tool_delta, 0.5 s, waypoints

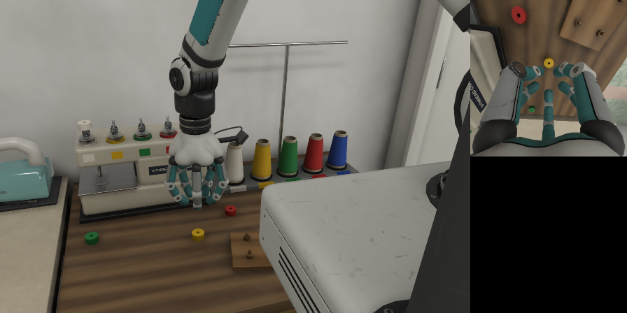R -69 418 670, 0 100 0, -51 0 -86, 37, tips 0 -26 147, 25 -8 146, 15 21 146, -16 21 147, -25 -8 146. Base. Camera 524, 1 44 90, 100 -2 0

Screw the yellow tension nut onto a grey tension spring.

R500501574500500500500i499500500m500500500r500500500l501500500 B500500500
